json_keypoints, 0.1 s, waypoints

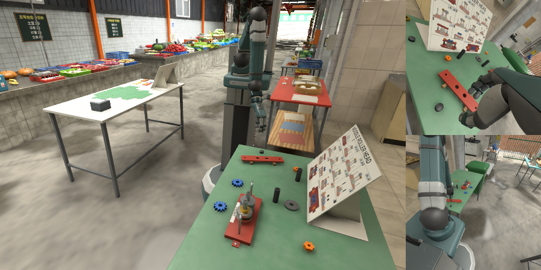R 465 198 153, 0 0 -100, 92 40 0, 41, tips 15 19 124, 24 75 125, 6 75 125. Base. Camera 1628 270 652, -85 -30 -44, -33 94 1
{"arm": {"points": [465.1, 197.4, 272.8, 436.7, 185.4, 152.9, 492.4, 210.0, 152.7], "thumb": [14.9, 18.8, 124.0], "index": [23.9, 74.7, 125.3], "middle": [6.3, 74.7, 125.1]}, "base": [0.0, 0.0, 0.000]}

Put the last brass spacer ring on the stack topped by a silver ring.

{"arm": {"points": [465.1, 197.8, 272.6, 437.2, 185.7, 152.6, 493.0, 209.6, 152.6], "thumb": [14.7, 18.7, 124.0], "index": [23.7, 75.0, 125.0], "middle": [6.0, 74.1, 124.9]}, "base": [28.9, 1.4, 0.106]}
